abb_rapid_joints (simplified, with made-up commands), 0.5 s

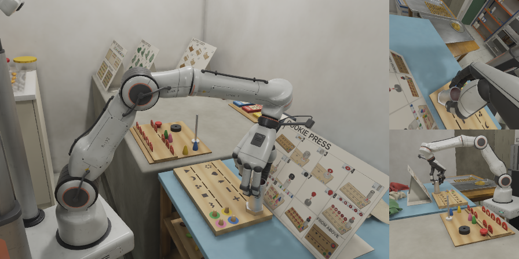R joints 29 25 74 -62 126 95, 508 -328 940, 18 3 -98, -96 -20 -18, 38, tips 21 37 176, 34 96 178, 9 96 178, -14 61 79, -31 59 72. Torso joints 356. Base. Camera -196 -792 1520, 60 67 -44, 76 -65 6
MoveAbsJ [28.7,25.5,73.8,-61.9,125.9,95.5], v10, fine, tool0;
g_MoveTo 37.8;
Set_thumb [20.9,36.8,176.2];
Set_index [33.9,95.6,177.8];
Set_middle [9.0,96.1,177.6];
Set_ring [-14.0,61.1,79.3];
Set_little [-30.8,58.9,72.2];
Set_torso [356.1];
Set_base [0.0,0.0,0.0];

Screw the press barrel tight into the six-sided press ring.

MoveAbsJ [35.8,34.2,60.6,-53.3,146.0,133.2], v150, fine, tool0;
g_MoveTo 23.0;
Set_thumb [23.7,56.8,171.1];
Set_index [32.1,84.6,174.9];
Set_middle [8.8,86.4,174.3];
Set_ring [-14.2,61.4,78.6];
Set_little [-30.3,58.9,72.4];
Set_base [-0.1,0.0,0.0];
